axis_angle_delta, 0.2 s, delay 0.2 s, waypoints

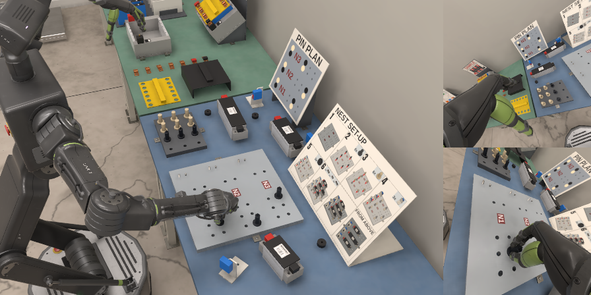R 389 -480 26, 0 0 -100, 75 67 0, 9, tips 15 34 125, 24 55 126, 6 59 126, -10 42 57, -22 41 52. L 360 35 434, 0 0 -100, -100 0 0, 96, tips 15 12 123, 21 -106 124, 4 -106 125, -13 -107 122, -28 -104 102. Base. Camera -74 -1247 1174, 38 62 -69, 85 -53 0

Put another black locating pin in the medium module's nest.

right position: 0.0 0.0 0.0; rotation: 0.30 0.28 0.91 0.6; gripper: 2.9; thumb: 0.0 -1.0 -0.1; index: 0.0 1.3 0.0; middle: 0.0 1.1 -0.1; ring: 0.0 0.0 0.2; little: 0.0 -0.1 0.3
left position: -0.1 0.1 0.0
